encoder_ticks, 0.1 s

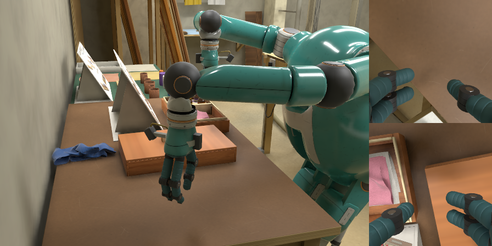R joints 107 58 -68 113 104 -95 -6, 412 -110 180, 0 -1 -100, 9 100 -1, 35, tips 0 -27 145, 12 25 146, -12 26 146. L joints 94 60 -67 51 -90 93 -119, 622 387 110, 1 1 -100, -65 -76 -1, 36, tips 0 27 145, 12 -26 147, -12 -26 146. Torso joints 454. Base. Camera 770 1031 502, -22 -91 -34, -97 23 0
3260,2713,1275,3335,3231,968,1985,35,0,-27,145,12,25,146,-12,26,146,3116,2726,1280,2625,1024,3102,697,36,0,27,145,12,-26,147,-12,-26,146,454,0,0,2048

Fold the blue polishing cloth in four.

3257,2717,1276,3334,3230,969,1979,36,0,-27,146,12,26,146,-12,25,146,3118,2721,1279,2620,1022,3103,698,36,0,27,145,12,-27,147,-12,-27,146,454,2,-3,2043
